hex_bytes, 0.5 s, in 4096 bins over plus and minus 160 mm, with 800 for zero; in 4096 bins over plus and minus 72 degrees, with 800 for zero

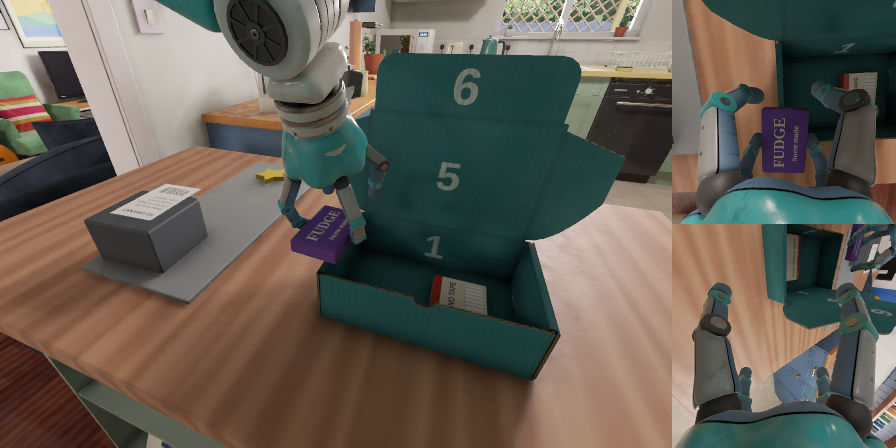R 383 90 274, -62 75 24, -24 -47 85, 126, tips 0 -73 123, 73 0 123, 0 73 123, -73 0 123. L 4 177 330, 18 91 38, 90 -30 30, 77, tips 0 46 123, 37 0 123, 0 -45 123, -46 0 123. Base. Head 20 31. Camera 1154, 0 52 85, 100 0 0

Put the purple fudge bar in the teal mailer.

8008008008008008000008008008008008008008008008008008008006B9AF99268158177CE803800800800800800800800800800800800800800800800800800
